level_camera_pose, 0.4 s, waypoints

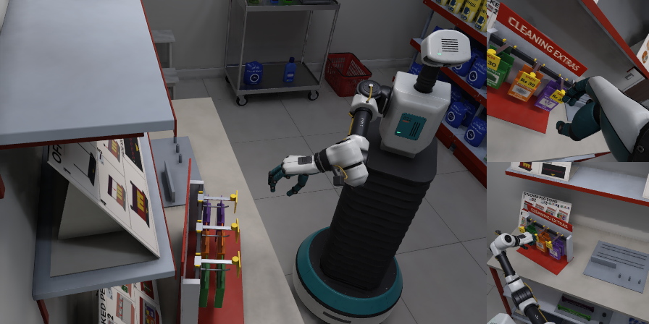R 203 906 958, -30 95 2, -95 -30 9, 37, tips 15 21 124, 24 72 125, 7 73 125, -10 40 66, -22 39 60. Base. Camera 1226, 6 65 76, 100 -10 0
R551727489470595502405470509037t500500500i500500500m500500500r500500500l500500500 B500500500

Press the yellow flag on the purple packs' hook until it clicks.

done
